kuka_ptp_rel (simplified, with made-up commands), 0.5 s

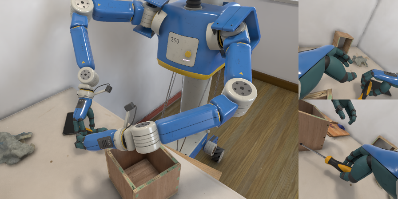R joints 94 55 -116 100 27 -21 109, 641 -98 807, 9 26 -96, 96 25 16, 24, tips 15 23 124, 24 62 126, 7 63 125. L joints 65 40 -59 61 134 -40 4, 707 10 918, -27 -84 -47, -95 31 0, 29, tips 15 -24 124, 24 -69 125, 6 -69 126. Torso joints 517. Base. Camera 1004 483 1443, -64 -49 -59, -61 79 0

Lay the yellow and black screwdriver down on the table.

R: PTP_REL {A1 -5.83, A2 2.99, A3 7.63, A4 10.95, A5 -11.23, A6 -27.56, A7 13.97}
R: GRIP(9.9)
L: PTP_REL {A1 -0.03, A2 -0.06, A3 0.00, A4 -0.07, A5 0.00, A6 0.00, A7 -0.07}
L: GRIP(29.7)
